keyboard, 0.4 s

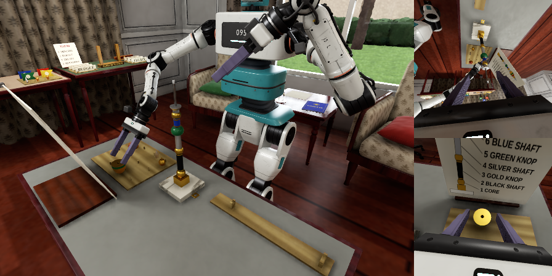R -377 532 818, -48 73 -49, -72 0 70, 79. L 43 153 671, -67 69 28, -38 0 -92, 80. Camera 604, -1 48 88, 100 1 0

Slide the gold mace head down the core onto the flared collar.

R> a5 f29 s5 k1
